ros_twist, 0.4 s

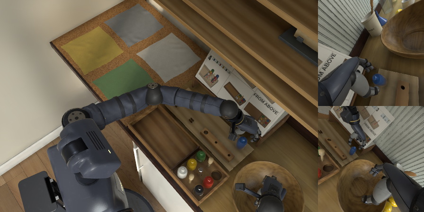R 574 -275 203, 0 0 -100, 87 50 0, 69, tips 15 5 124, 24 89 125, 6 89 126, -10 40 66, -21 39 59. L 686 -38 109, 0 0 -100, -85 53 0, 55, tips 15 -12 124, 24 -82 125, 6 -82 125, -10 -40 66, -21 -39 60. Base. Camera 113 -374 1332, 22 45 -87, 90 -44 0

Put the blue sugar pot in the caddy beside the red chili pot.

right_twist: {linear: {x: 0.000, y: 0.000, z: 0.000}, angular: {x: 0.00, y: 0.00, z: 0.00}}
right_gripper: {position: 0.070}
right_thumb: {thumb_x: 0.000, thumb_y: 0.000, thumb_z: 0.000}
right_index: {index_x: 0.000, index_y: 0.000, index_z: 0.000}
right_middle: {middle_x: 0.000, middle_y: 0.000, middle_z: 0.000}
right_ring: {ring_x: 0.000, ring_y: 0.000, ring_z: 0.000}
right_little: {little_x: 0.000, little_y: 0.000, little_z: 0.000}
left_twist: {linear: {x: 0.001, y: 0.000, z: -0.062}, angular: {x: 0.00, y: 0.00, z: 0.00}}
left_gripper: {position: 0.053}
left_thumb: {thumb_x: 0.000, thumb_y: 0.000, thumb_z: 0.000}
left_index: {index_x: 0.000, index_y: 0.000, index_z: 0.000}
left_middle: {middle_x: 0.000, middle_y: 0.003, middle_z: 0.000}
left_ring: {ring_x: 0.000, ring_y: 0.000, ring_z: 0.000}
left_little: {little_x: 0.000, little_y: 0.000, little_z: 0.000}
cmd_vel: {linear: {x: 0.000, y: 0.000}, angular: {z: 0.000}}
